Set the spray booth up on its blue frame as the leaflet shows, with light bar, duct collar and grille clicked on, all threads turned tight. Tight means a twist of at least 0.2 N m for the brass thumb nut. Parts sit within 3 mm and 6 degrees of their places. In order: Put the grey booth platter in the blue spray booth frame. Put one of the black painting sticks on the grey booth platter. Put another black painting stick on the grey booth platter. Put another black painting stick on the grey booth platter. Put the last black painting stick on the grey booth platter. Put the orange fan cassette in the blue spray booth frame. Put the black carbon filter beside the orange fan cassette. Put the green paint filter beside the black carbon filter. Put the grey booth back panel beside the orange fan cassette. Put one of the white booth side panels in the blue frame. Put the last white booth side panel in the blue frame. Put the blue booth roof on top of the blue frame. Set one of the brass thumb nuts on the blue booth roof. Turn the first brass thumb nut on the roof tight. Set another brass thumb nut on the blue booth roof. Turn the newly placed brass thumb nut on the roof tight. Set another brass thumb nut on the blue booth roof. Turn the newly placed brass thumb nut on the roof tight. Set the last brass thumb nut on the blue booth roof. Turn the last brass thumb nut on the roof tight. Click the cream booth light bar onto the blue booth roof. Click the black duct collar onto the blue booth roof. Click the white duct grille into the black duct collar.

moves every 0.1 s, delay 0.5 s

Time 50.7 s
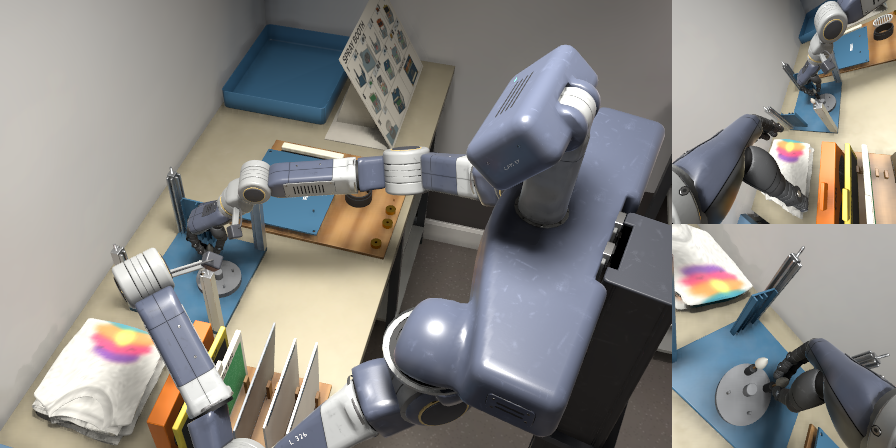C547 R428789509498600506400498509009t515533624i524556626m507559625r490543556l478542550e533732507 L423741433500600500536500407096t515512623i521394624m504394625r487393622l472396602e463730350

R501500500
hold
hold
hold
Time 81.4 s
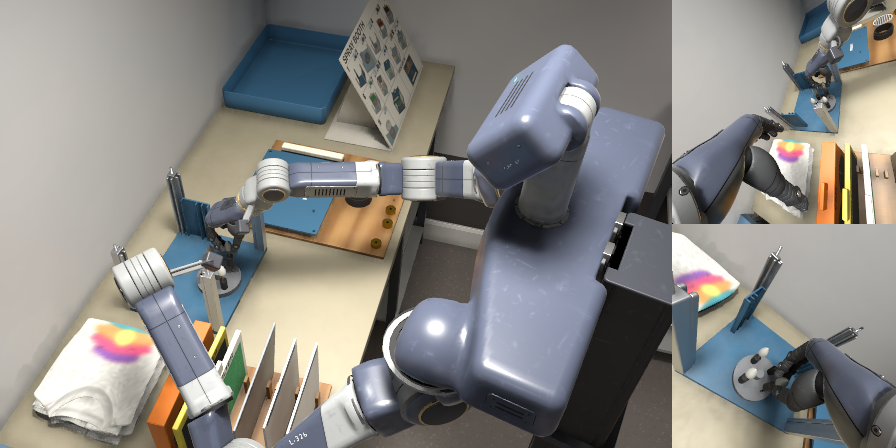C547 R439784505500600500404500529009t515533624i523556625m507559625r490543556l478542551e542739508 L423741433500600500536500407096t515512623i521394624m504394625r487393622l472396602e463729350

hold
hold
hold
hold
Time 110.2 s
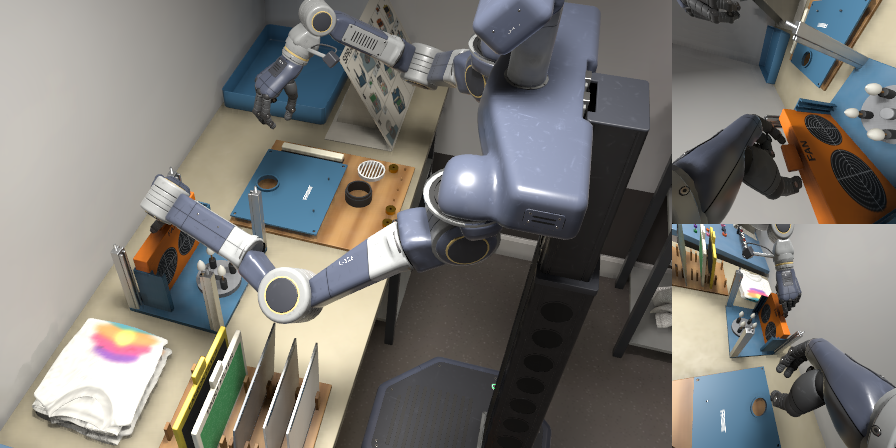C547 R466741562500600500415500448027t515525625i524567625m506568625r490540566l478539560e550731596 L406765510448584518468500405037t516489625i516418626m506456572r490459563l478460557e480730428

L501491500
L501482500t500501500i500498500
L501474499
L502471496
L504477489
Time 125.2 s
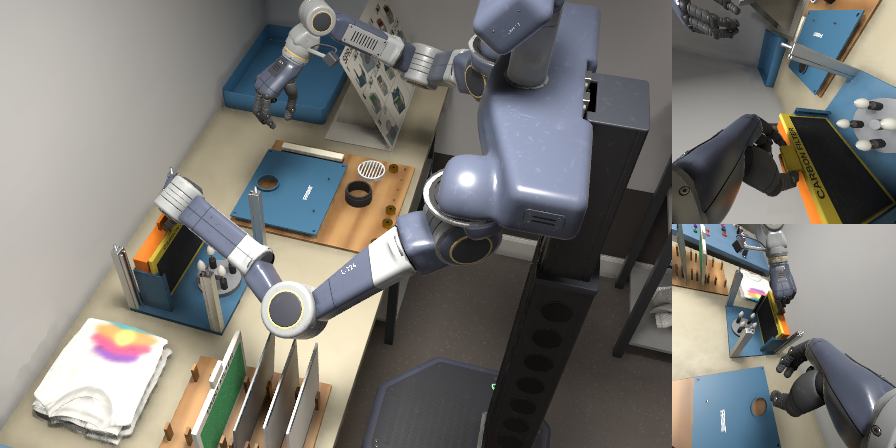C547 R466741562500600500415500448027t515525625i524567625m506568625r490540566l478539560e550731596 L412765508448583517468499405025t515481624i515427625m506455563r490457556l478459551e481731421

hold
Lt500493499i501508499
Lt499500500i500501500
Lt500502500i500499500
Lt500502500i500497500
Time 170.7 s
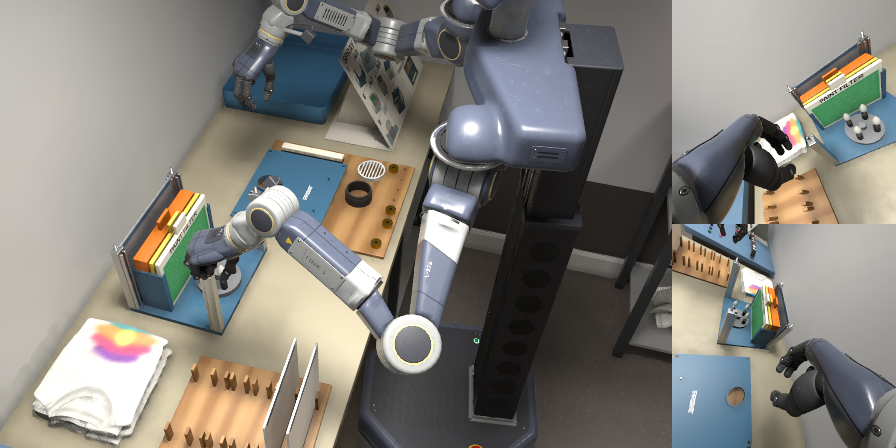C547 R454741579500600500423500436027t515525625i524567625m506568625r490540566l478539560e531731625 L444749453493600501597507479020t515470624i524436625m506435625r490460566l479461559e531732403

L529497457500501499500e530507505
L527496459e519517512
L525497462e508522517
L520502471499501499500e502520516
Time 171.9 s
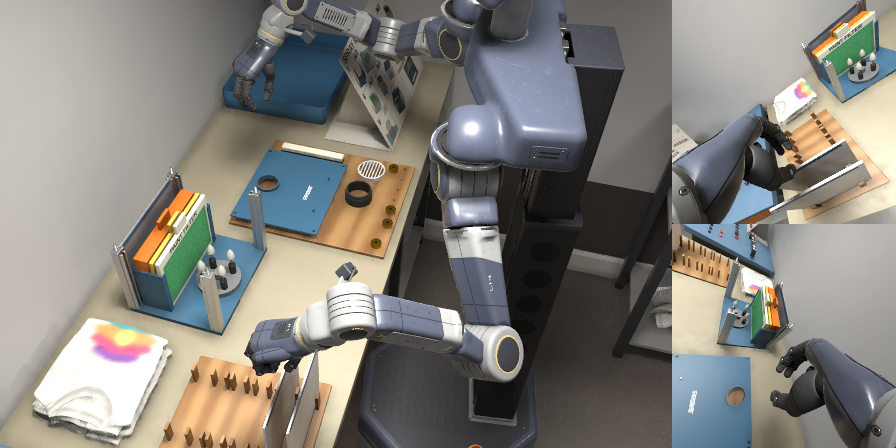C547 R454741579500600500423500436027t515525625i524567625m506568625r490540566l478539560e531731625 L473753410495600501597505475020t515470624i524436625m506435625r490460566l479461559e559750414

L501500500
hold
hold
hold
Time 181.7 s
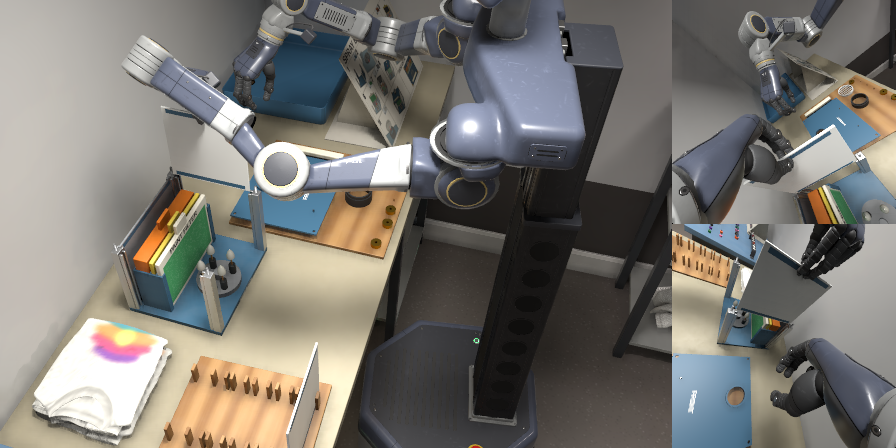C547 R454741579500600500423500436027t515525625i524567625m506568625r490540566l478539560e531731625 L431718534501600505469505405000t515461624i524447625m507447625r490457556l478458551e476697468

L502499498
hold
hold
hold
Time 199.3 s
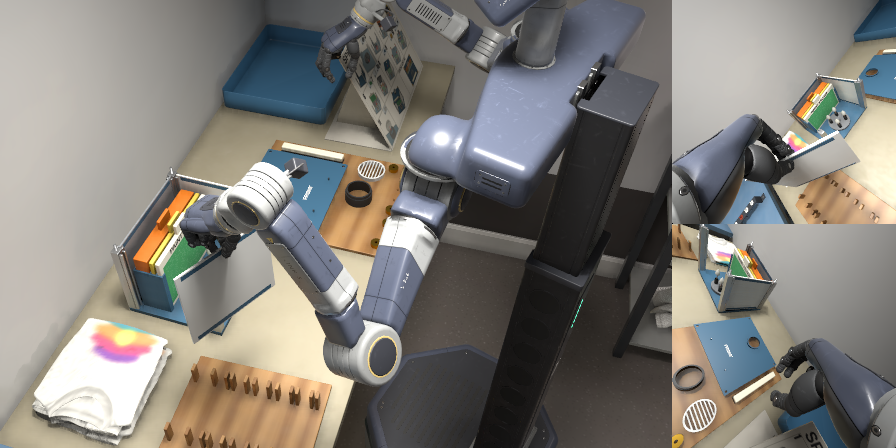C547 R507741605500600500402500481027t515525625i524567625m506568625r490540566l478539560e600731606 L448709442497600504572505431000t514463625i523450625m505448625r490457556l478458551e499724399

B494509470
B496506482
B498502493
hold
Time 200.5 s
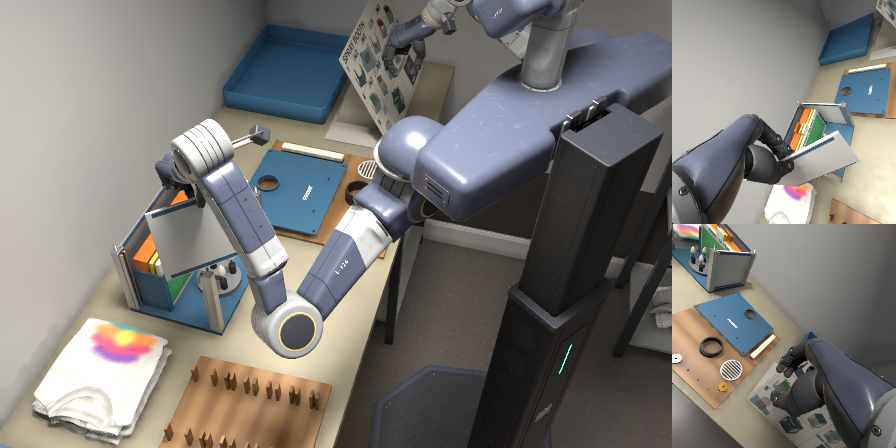C547 R539741608500600500400500508027t515525625i524567625m506568625r490540566l478539560e626731586 L438709466498600505551505414000t514463625i523450625m505448625r490457556l478458551e478724410

R463500481500496500500 L485498506500515501500e491488503
R458499478500495501500 L483499506500517501500e491482501
R457498478500494501500 L483498506500517500500e489483505
R457499478500494500500 L484498506501516500500e488483507
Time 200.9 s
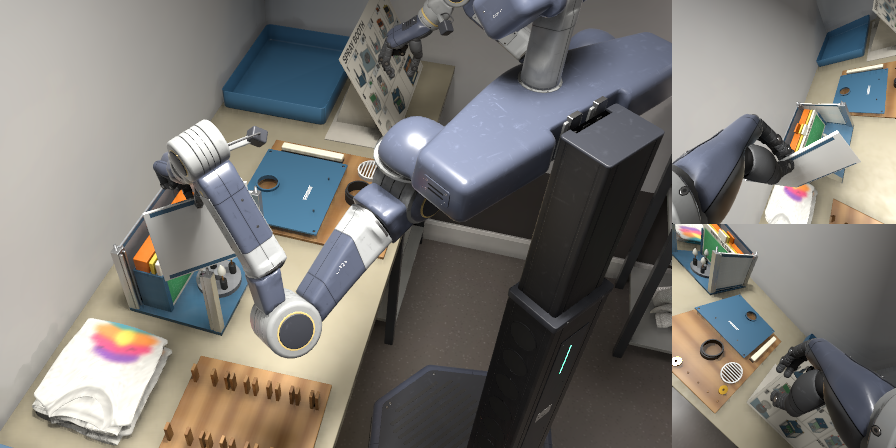C547 R534741606500600500400500506027t515525625i524567625m506568625r490540566l478539560e621730587 L436709466498600505546505411000t514463625i523450625m505448625r490457556l478458551e476723411

R457500478501495500500 L484499507500516501500e489481506
R457500478501495501500 L484498507500517501500e488476507
R458499478500495501500 L484497507500517501500e488475509
R458499478500495501500 L483498506500517500500e488474512
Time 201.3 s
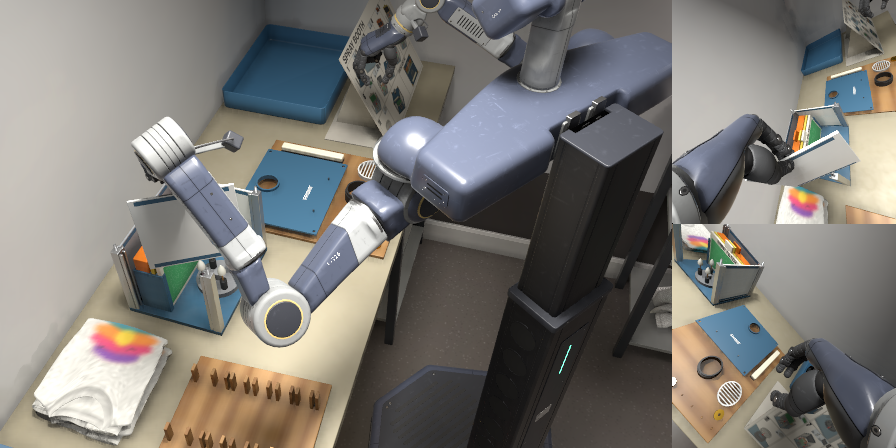C547 R517741597500600500400500499027t515525625i524567625m506568625r490540566l478539560e607726589 L429709469499600505524505403000t514463625i523450625m505448625r490457556l478458551e472716413

R459499479500495501500 L484499506500516500500e486472515
R462499481500495501500 L485499506500515501500e488474516
R469499484500496501500 L489501505500512501500t503483494i499502499m500507496e490483516
R477498488500497501500 L493504504500508501500e493490512
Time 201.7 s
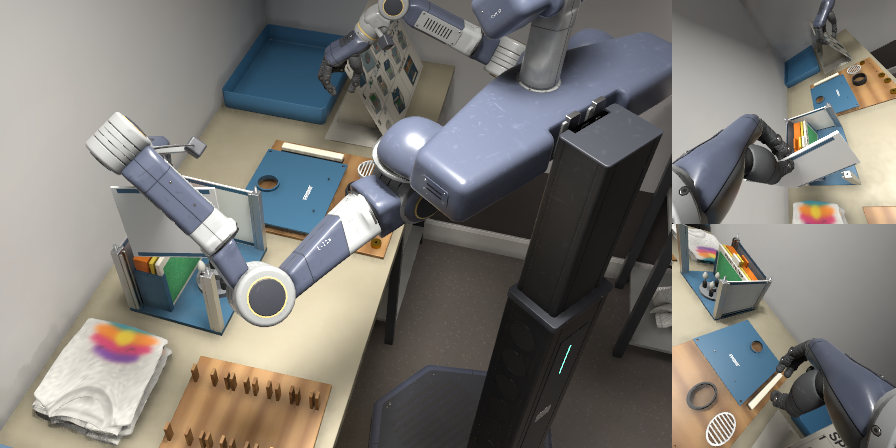C547 R496741588501600500400501491027t515525625i524567625m506568625r490540566l478539560e590721588 L421709473500600505498505400000t514463625i523450625m505448625r490457556l478458551e467706416

R486499491 L498512502500505501500
R492499494501499501500 L501517500
R496500497 L502516499500500500500
R498499498 L502511500
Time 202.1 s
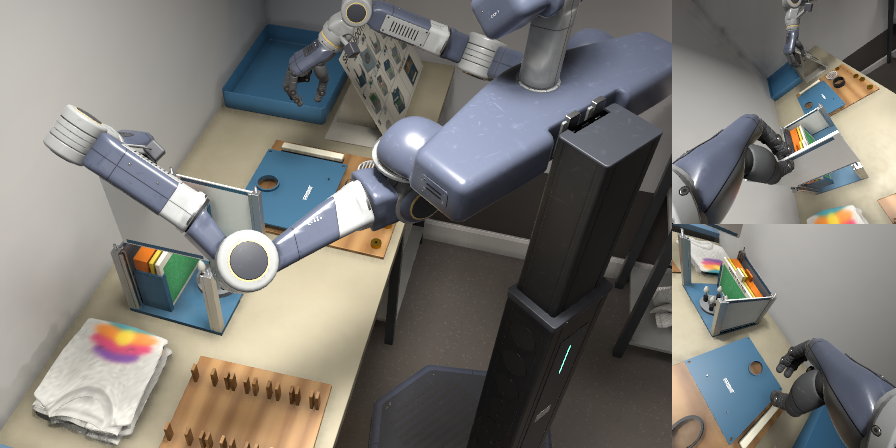C547 R478741579501600500401501483027t515525625i524567625m506568625r490540566l478539560e575716583 L413709475501600505474505404000t514463625i523450625m506448625r490457556l478458551e462696422

R500499499 L502506500
R501499500 L502503500
hold
hold
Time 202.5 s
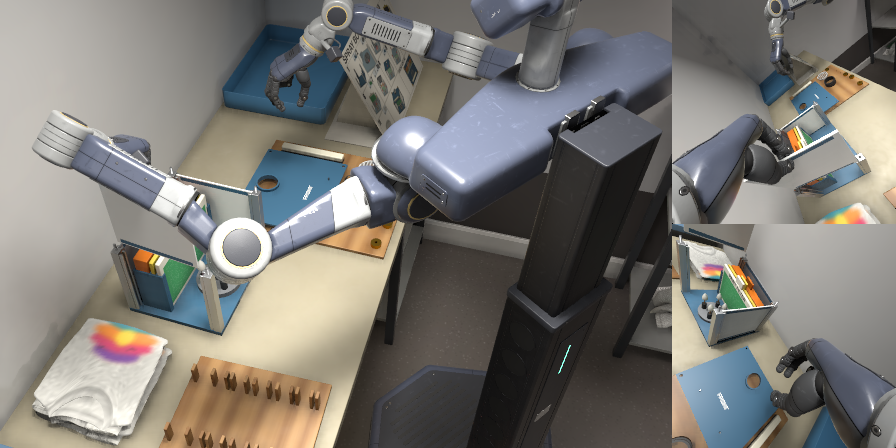C547 R471741576500600500402500480027t515525625i524567625m506568625r490540566l478539560e570714580 L411715476501600505468505405000t514463625i523450626m506448625r490457556l478458551e462699423

hold
hold
hold
hold
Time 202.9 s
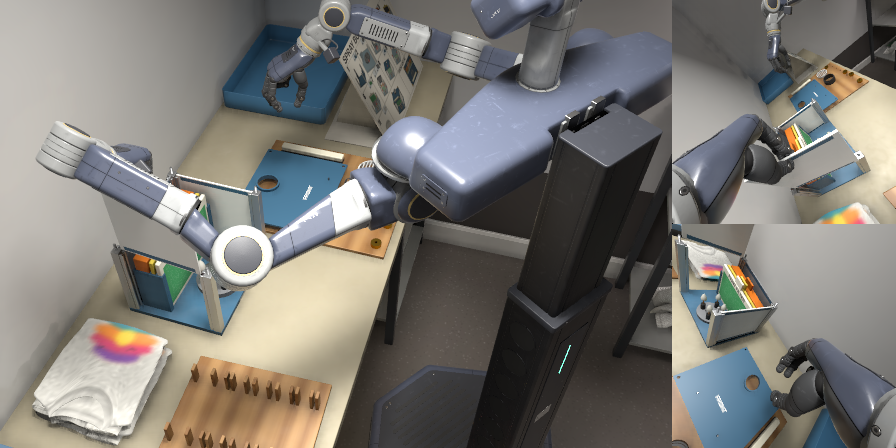C547 R470741575500600500402500480027t515525625i524567625m506568625r490540566l478539560e569714580 L411718476501600505468505405000t514463625i523450626m506448625r490457556l478458551e462701423

hold
hold
hold
L503498500
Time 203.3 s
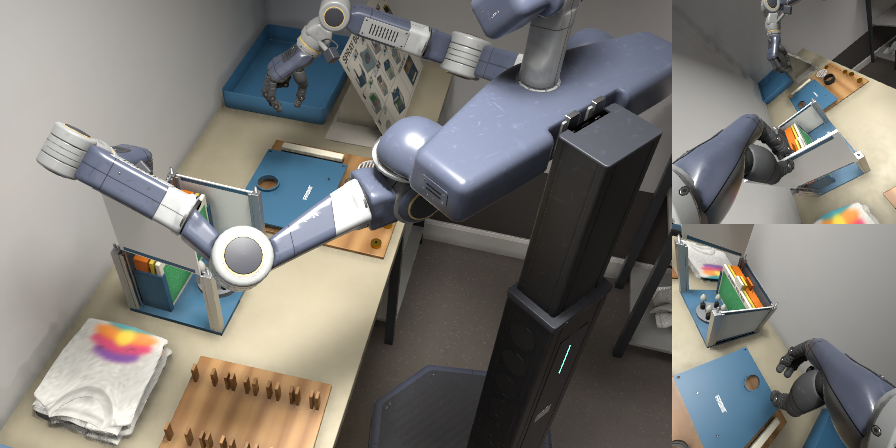C547 R470741575500600500402500480027t515525625i524567625m506568625r490540566l478539560e569714580 L411718476501600505468505405000t514463625i523450626m506448625r490457556l478458551e462701423

R503499500
hold
hold
hold
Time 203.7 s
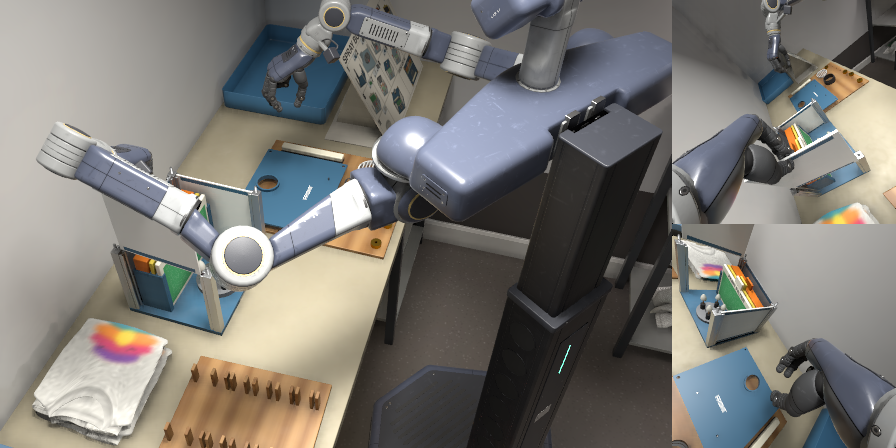C547 R470741575500600500402500480027t515525625i524567625m506568625r490540566l478539560e569714580 L411718476501600505468505405000t514463625i523450626m506448625r490457556l478458551e462701423

L503499500500499500500
L503499501500498500500
L503498501500496501500
L503498501500495501500
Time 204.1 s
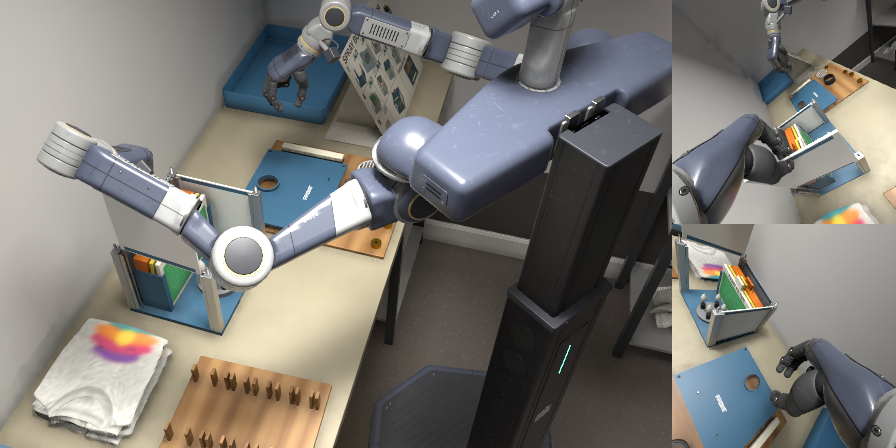C547 R471741576500600500402500480027t515525625i524567625m506568625r490540566l478539560e570714580 L411718476501600505468505405000t514463625i523450626m506448625r490457556l478458551e462701423

L503498501500496501500
L503499501
L502499501500499500500
L502499500
hold
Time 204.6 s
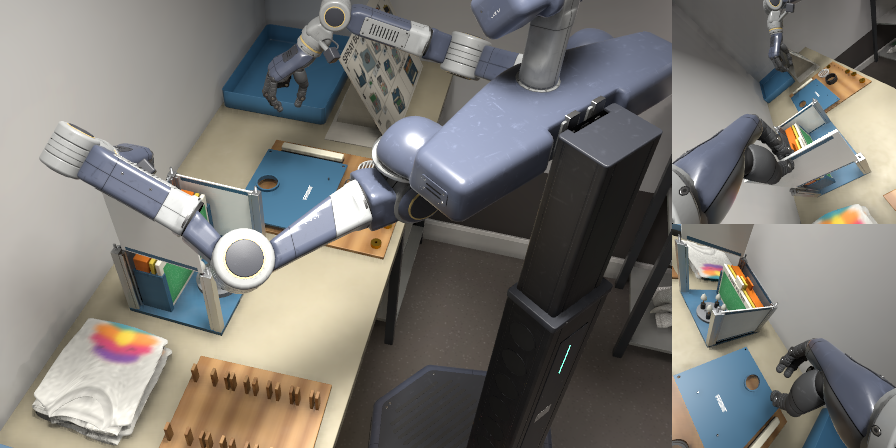C547 R471741576500600500402500480027t515525625i524567625m506568625r490540566l478539560e570714580 L412718477501600505473505404000t514463625i523450626m506448625r490457556l478458551e463702421

hold
hold
L502499500500500501500
L501500501499500501500
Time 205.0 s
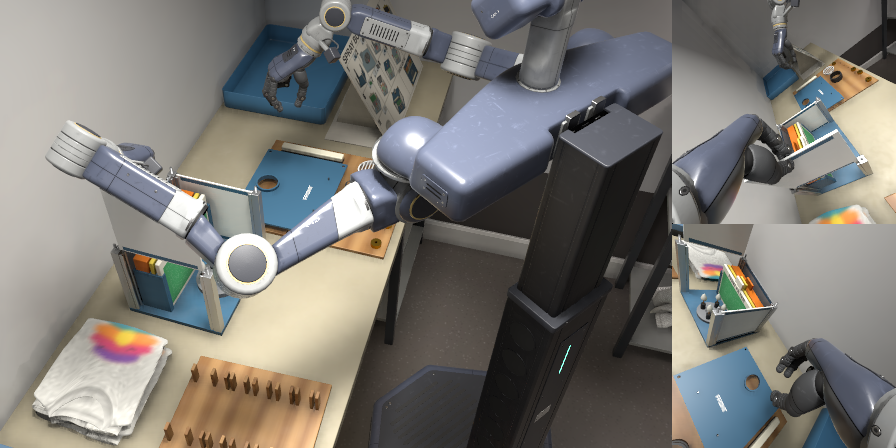C547 R471741576500600500402500480027t515525625i524567625m506568625r490540566l478539560e570714580 L412718477500600505475505403000t514463625i523450626m506448625r490457556l478458551e463702421

L501501500498500501500
L501502500t502482494i500502499
L502503500
L502504500
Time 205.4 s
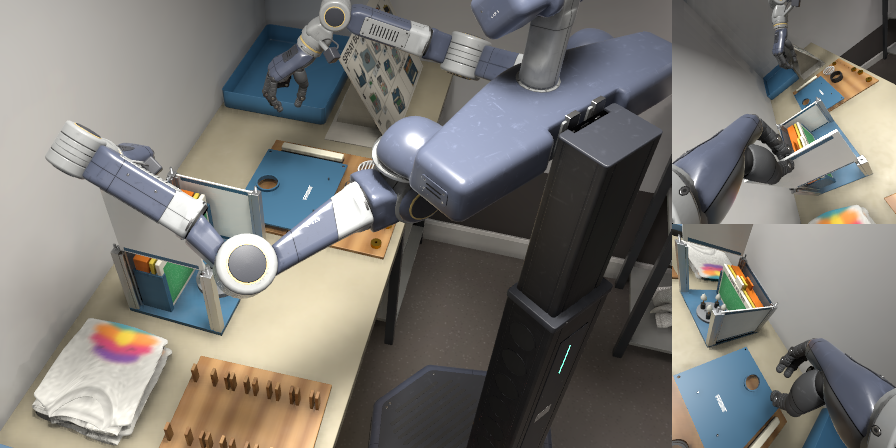C547 R471741576500600500402500480027t515525625i524567625m506568625r490540566l478539560e570714580 L412718477500600505475505403000t515463625i523450626m506448625r490457556l478458551e463702421

L502503500
L502503500e500498499
L502504499e500499499
L502498499e499502503
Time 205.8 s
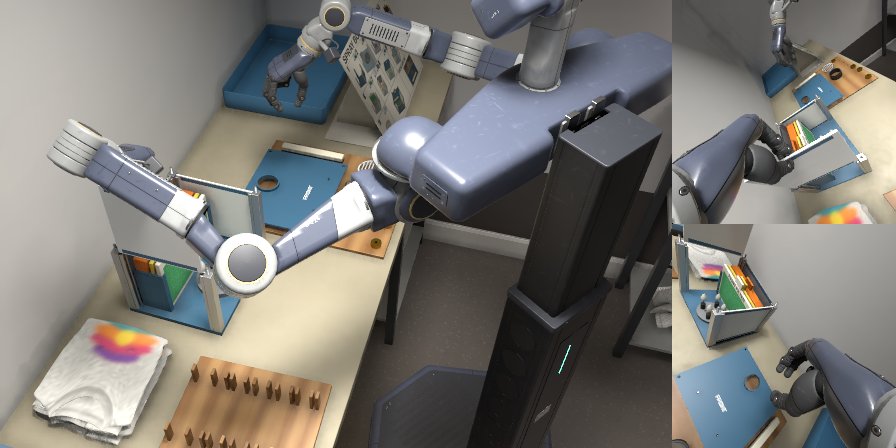C547 R471741576500600500402500480027t515525625i524567625m506568625r490540566l478539560e570714580 L412719477499600503475503403000t514463625i523449626m506448625r490457556l478458551e463703421

Le498502504
L502499500
hold
hold
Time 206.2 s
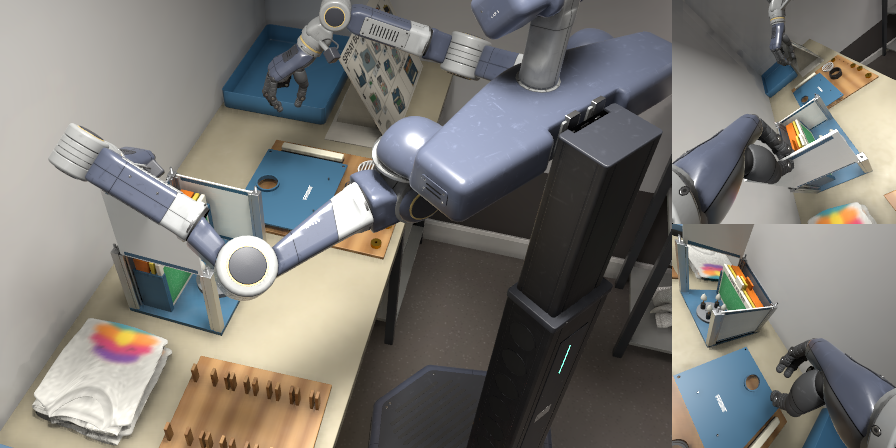C547 R471741576500600500402500480027t515525625i524567625m506568625r490540566l478539560e570714580 L412721478499600503475503403000t514462625i523449626m506448625r490457556l478458551e464703420

hold
L502496499
L502494499
L502493500t503482493
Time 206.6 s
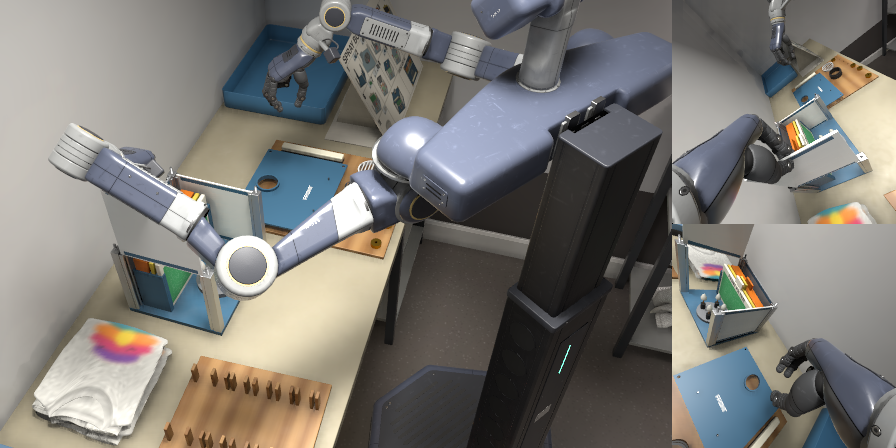C547 R471741576500600500402500480027t515525625i524567625m506568625r490540566l478539560e570714580 L412721478499600503475503403000t514462625i524449626m506448625r490457556l478458551e463704421

L502493501
L502494500
L502496500
hold
L502498500
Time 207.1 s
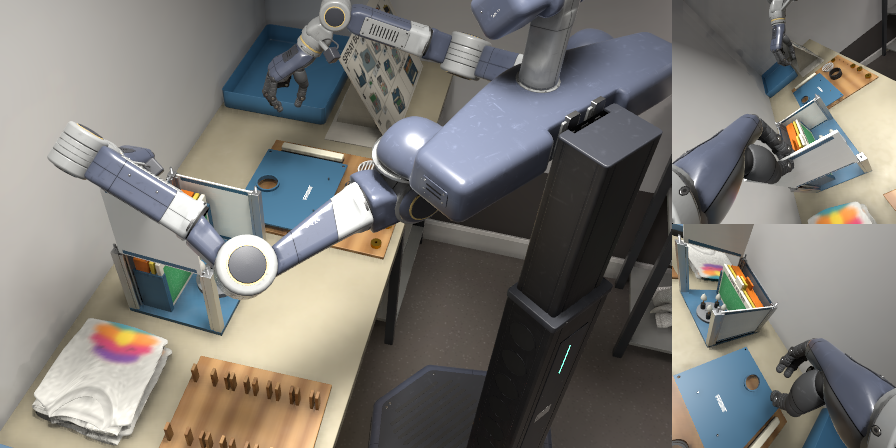C547 R471741576500600500402500480027t515525625i524567625m506568625r490540566l478539560e570714580 L412719477499600503475503403000t514462625i524449626m506448625r490457556l478458551e463703421

hold
hold
hold
hold
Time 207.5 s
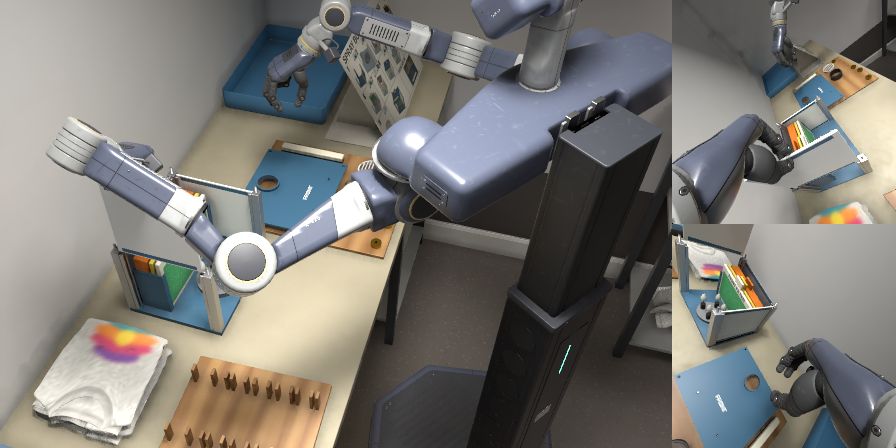C547 R471741576500600500402500480027t515525625i524567625m506568625r490540566l478539560e570714580 L412718478499600503475503403000t514462624i524449626m506447625r490457556l478458551e463702421

hold
L502499499
L502500499501500500500
L502502499
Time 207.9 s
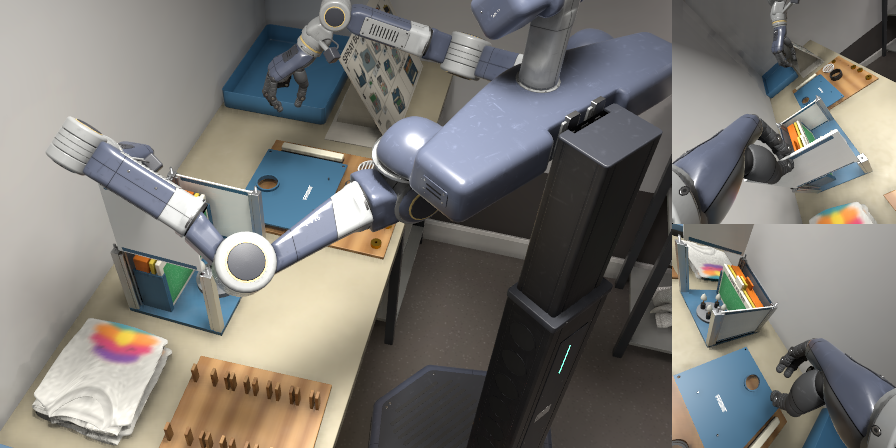C547 R471741576500600500402500480027t515525625i524567625m506568625r490540566l478539560e570714580 L412718478499600503475503403000t514462624i524449626m506447625r490457556l478458551e463702421

L502503499
L502504499
L502504500
L502503500
L502503500
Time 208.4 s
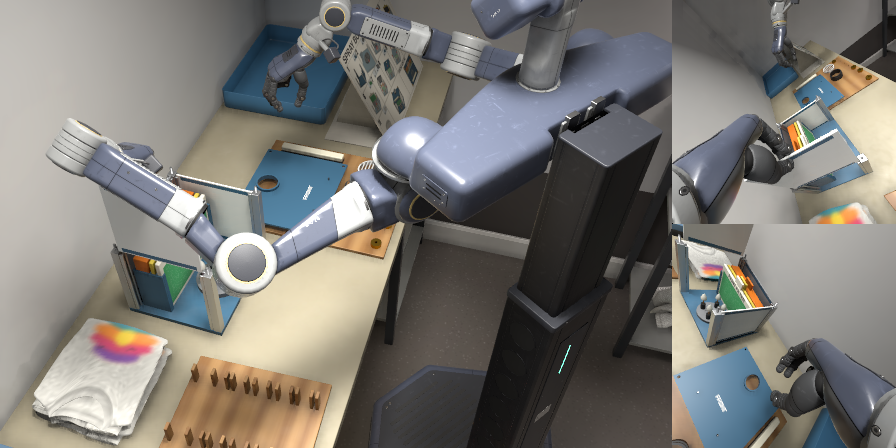C547 R471741576500600500402500480027t515525625i524567625m506568625r490540566l478539560e570714580 L412718477499600504475504403000t514462624i524449626m506447625r490457556l478458551e463703421

L502504500
L502504499
L501504499
L501504500
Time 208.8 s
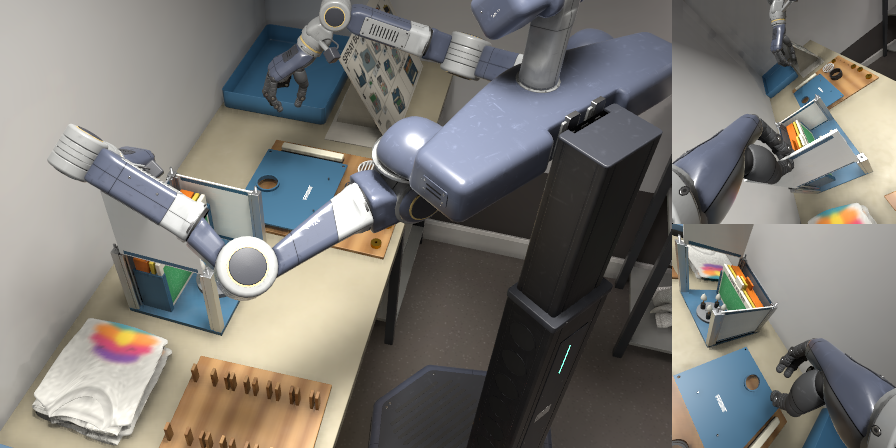C547 R471741576500600500402500480027t515525625i524567625m506568625r490540566l478539560e570714580 L412721477499600504475504403000t515462624i524449626m506447625r490457556l478458551e463704421

L502502500
L502500500
hold
hold
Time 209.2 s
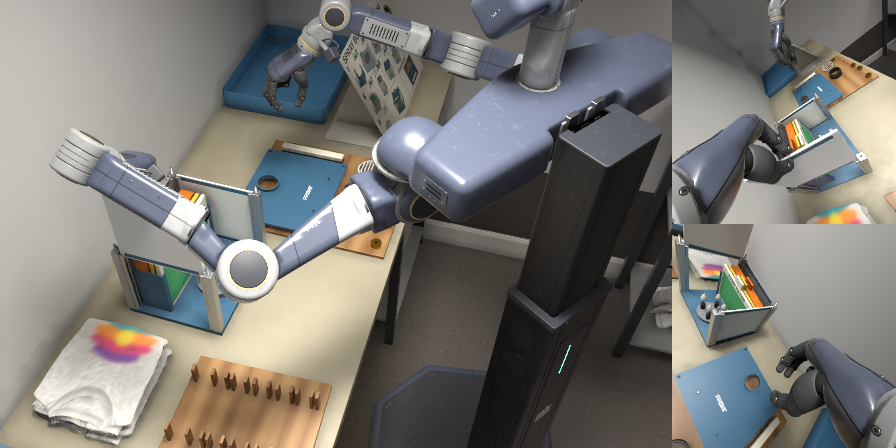C547 R471741576500600500402500480027t515525625i524567625m506568625r490540566l478539560e570714580 L412723477499600504475504403000t515462624i524449626m506447625r490457556l478458551e464706420

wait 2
L502506500
L502514500e504508498
L502522499e505511497
L502527499e505514498
L502530500
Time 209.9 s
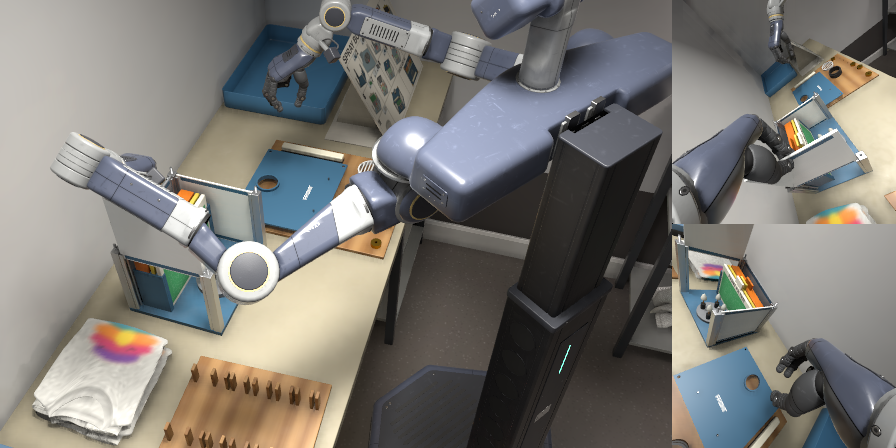C547 R471741576500600500402500480027t515525625i524567625m506568625r490540566l478539560e570714580 L412724477499600504475504403000t515462624i524449626m506447625r490457556l478458551e464706420

L501530500
L502530500499500501500
L502529500
L502529500e504512501
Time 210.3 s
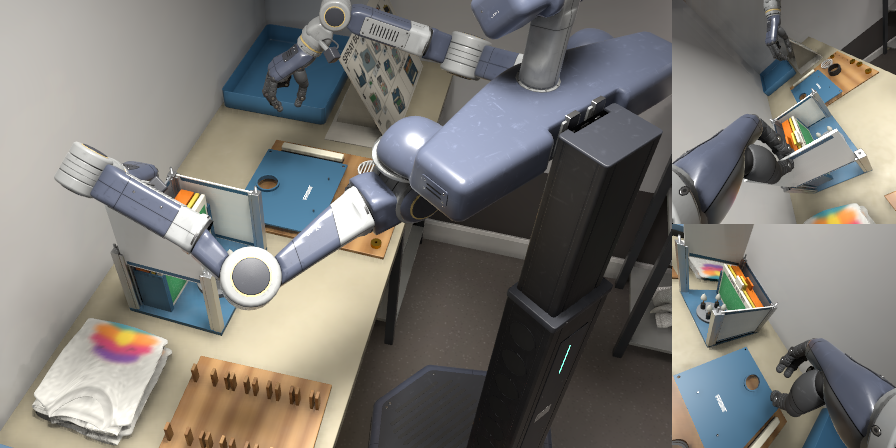C547 R471741576500600500402500480027t515525625i524567625m506568625r490540566l478539560e570714580 L412732477499600504476504403000t515462624i524449626m506447625r490457556l478458551e466711419

L501529500
L501527500
L502524500
L502518500
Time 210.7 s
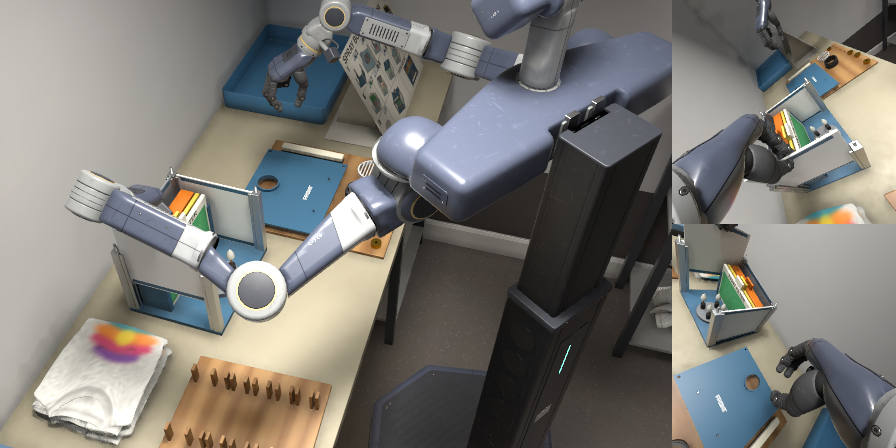C547 R471741576500600500402500480027t515525625i524567625m506568625r490540566l478539560e570714580 L412746477499600503475503403000t515462624i524449626m506447625r490457556l478458551e468719419

L501511500
L501506500
L502503500
hold
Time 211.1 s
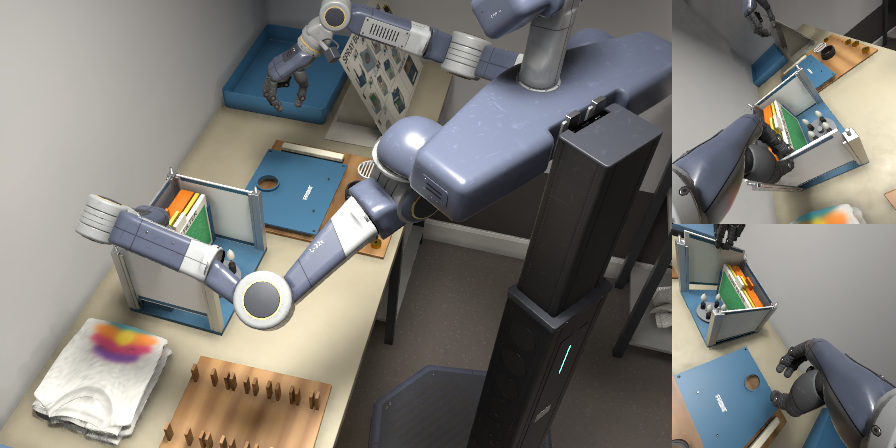C547 R471741576500600500402500480027t515525625i524567625m506568625r490540566l478539560e570714580 L412759477499600503475503403000t515462624i524449626m506447625r490457556l478458551e470725420

hold
hold
L501499500t502491497i500502499m500504498
Lt501500500i500499500m500501500
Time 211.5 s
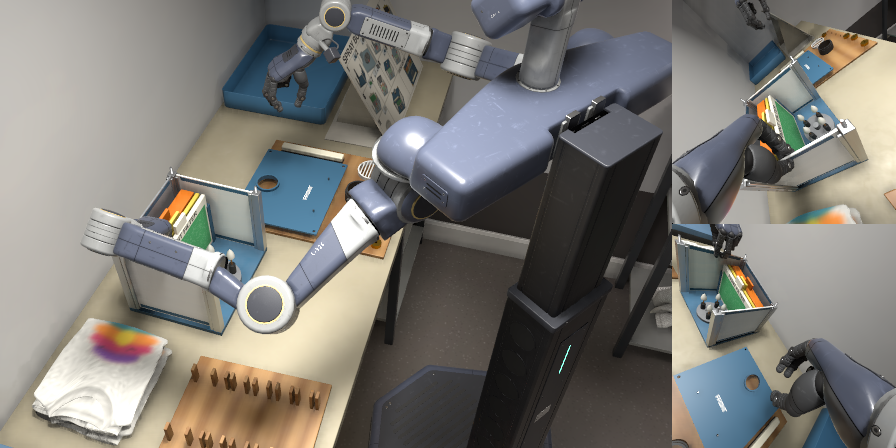C547 R471741576500600500402500480027t515525625i524567625m506568625r490540566l478539560e570714580 L412764477499600503475503403000t515462624i524449626m506447625r490457556l478458551e471726421

Lt500501500i500498501m500498500
Lt500502500i500496501m500497500
Lt500502500i500495501m500495500
Lt500507499i500488500m500492500r500501502l500501501
Lt500507499i500486499m500492500r500500504l501503503
Lt500503500i501488500r500501504l501502505
Li500496499r500503504
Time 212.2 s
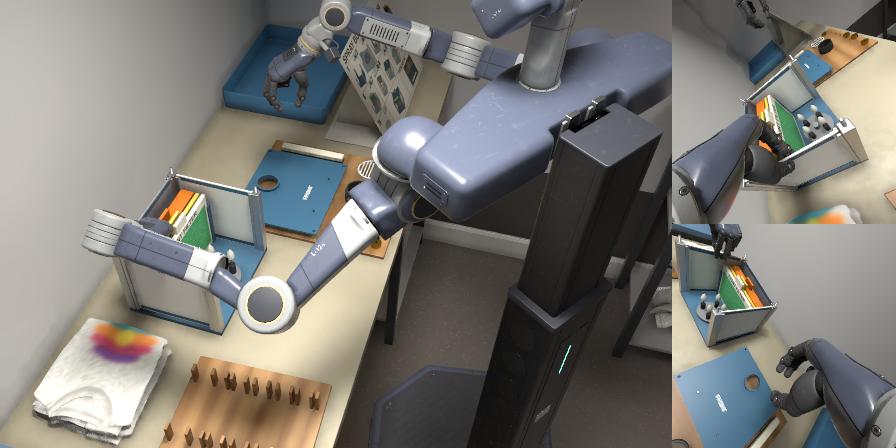C547 R471741576500600500402500480027t515525625i524567625m506568625r490540566l478539560e570714580 L412765477499600503476503403002t515465625i524449626m506446625r490457556l478458551e471726421

Lr500502504l500500502
Lt500499500i500502499r500501505l500500502
hold
Ll500500502
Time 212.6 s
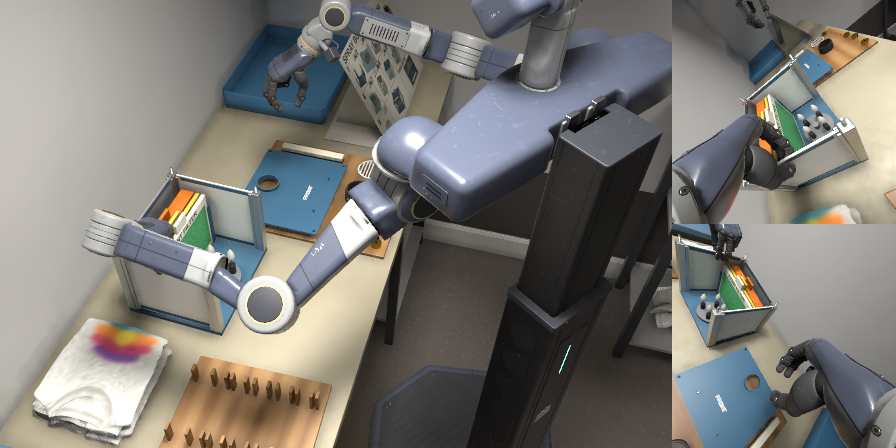C547 R471741576500600500402500480027t515525625i524567625m506568625r490540566l478539560e570714580 L411765477499600503476503403018t515471624i523438626m506438625r490457559l479460553e471726421

Ll500500502
hold
L502495500
L502488500l501500501
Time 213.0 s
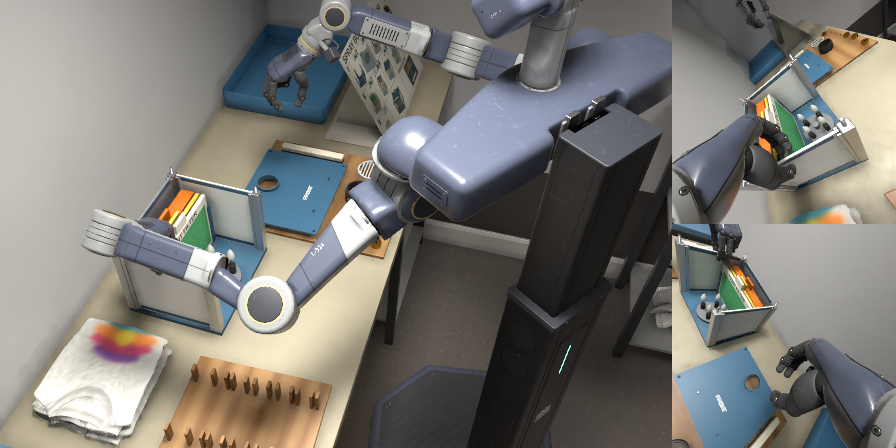C547 R471741576500600500402500480027t515525625i524567625m506568625r490540566l478539560e570714580 L411765477499600503476503403019t515470625i523436625m506436625r490460564l479461557e471726421

L502484499
L502484499e495490499
L501488500
L501492500
L502495500
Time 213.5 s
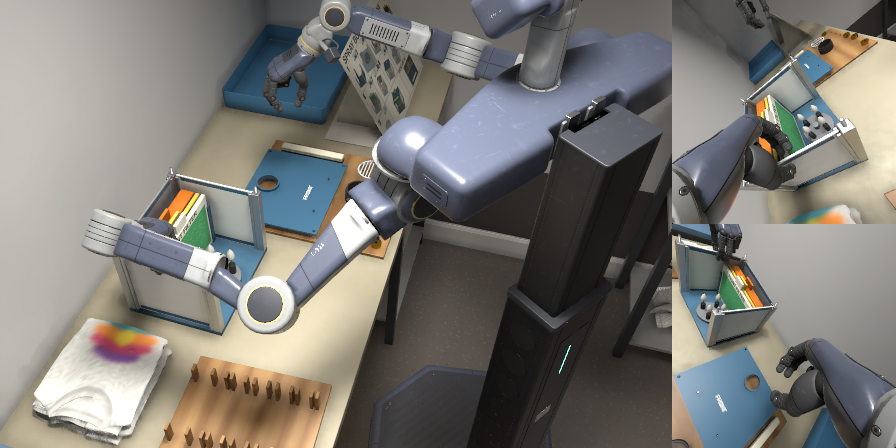C547 R471741576500600500402500480027t515525625i524567625m506568625r490540566l478539560e570714580 L412763478499600503475503403019t515470625i524436625m506436625r490460566l478461559e471726421

hold
hold
hold
Lt500501500i500498501
